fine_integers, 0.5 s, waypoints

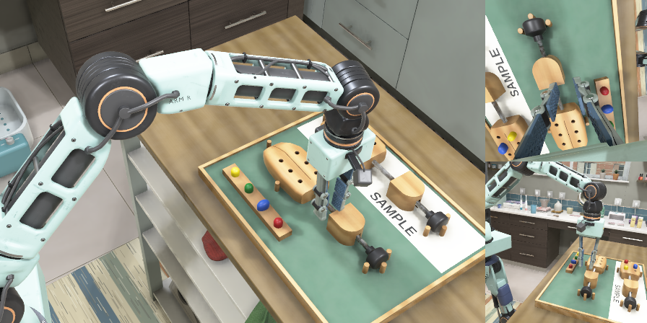R 626 73 102, 0 1 -100, -97 -24 0, 29. Base. Camera 232 -545 1012, 23 63 -74, 94 -33 1
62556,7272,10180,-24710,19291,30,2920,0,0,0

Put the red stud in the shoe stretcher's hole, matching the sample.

54259,10297,9015,-24817,19343,-35,2848,-48,-23,0
